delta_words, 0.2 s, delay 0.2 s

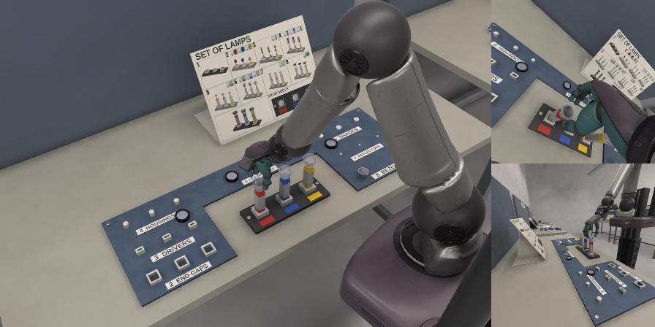R 8 819 777, 0 100 0, -52 0 85, 42, tips 15 18 125, 24 75 125, 6 75 126, -10 41 63, -22 40 56. Camera 962, -2 70 71, 100 3 0

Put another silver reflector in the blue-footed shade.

R right 1 up 6 away 13 open 1t500500500i500500500m500500500r500500502l500500502
